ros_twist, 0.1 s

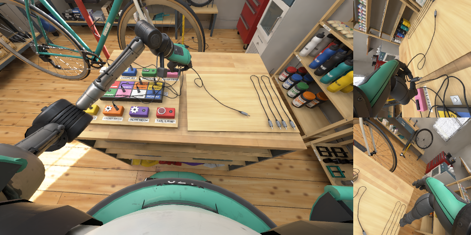R 573 -301 426, 0 0 -100, 100 0 0, 96, tips 15 -12 123, 21 106 124, 4 106 125, -13 107 122, -28 104 102. L 569 15 122, 40 10 -91, -26 97 0, 1, tips 18 -35 106, 19 -57 108, 7 -45 63, -10 -43 56, -22 -41 51. Base. Head 3 53. Camera 123 4 467, 51 3 -86, 5 -100 -1

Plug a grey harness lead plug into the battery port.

right_twist: {linear: {x: 0.000, y: 0.000, z: 0.000}, angular: {x: 0.00, y: 0.00, z: 0.00}}
right_gripper: {position: 0.096}
right_thumb: {thumb_x: 0.000, thumb_y: 0.000, thumb_z: 0.000}
right_index: {index_x: 0.000, index_y: 0.000, index_z: 0.000}
right_middle: {middle_x: 0.000, middle_y: 0.000, middle_z: 0.000}
right_ring: {ring_x: 0.000, ring_y: 0.000, ring_z: 0.000}
right_little: {little_x: 0.000, little_y: 0.000, little_z: 0.000}
left_twist: {linear: {x: -0.113, y: -0.129, z: -0.031}, angular: {x: -0.02, y: 0.00, z: 0.22}}
left_gripper: {position: 0.000}
left_thumb: {thumb_x: 0.000, thumb_y: 0.000, thumb_z: 0.000}
left_index: {index_x: 0.000, index_y: 0.000, index_z: 0.000}
left_middle: {middle_x: 0.000, middle_y: 0.000, middle_z: 0.000}
left_ring: {ring_x: 0.000, ring_y: 0.000, ring_z: 0.000}
left_little: {little_x: 0.000, little_y: 0.000, little_z: 0.000}
cmd_vel: {linear: {x: 0.000, y: 0.000}, angular: {z: 0.00}}
head: {pan: 0.00, tilt: 0.00}
